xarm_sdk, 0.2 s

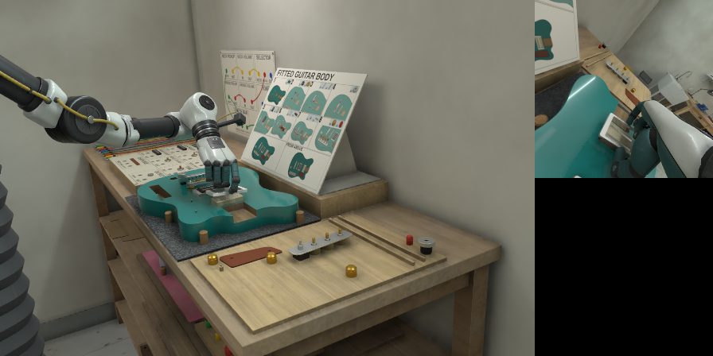R 491 -391 907, -13 -5 -99, -47 -87 11, 26, tips 16 19 107, 16 76 108, 6 44 63, -10 43 56, -22 42 51. Base. Camera -340 -1070 1272, 79 53 -30, 54 -84 -7
arm.set_servo_cartesian([490.7, -391.5, 907.4, 173.6, 5.1, -28.9])
arm.set_gripper_position(232)
arm.move_thumb(16.0, 18.8, 106.5)
arm.move_index(16.2, 75.6, 107.5)
arm.move_middle(6.3, 44.4, 63.2)
arm.move_ring(-10.5, 42.5, 56.2)
arm.move_little(-21.9, 42.3, 51.2)
base.move(0.0, 0.0, 0.0)

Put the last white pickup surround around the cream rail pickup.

arm.set_servo_cartesian([490.2, -391.3, 903.4, 173.6, 5.0, -28.9])
arm.set_gripper_position(98)
arm.move_thumb(16.1, 23.4, 105.6)
arm.move_index(17.1, 71.6, 106.3)
arm.move_ring(-9.8, 41.9, 56.9)
arm.move_little(-21.5, 42.3, 51.1)
base.move(0.1, -0.1, 0.0)
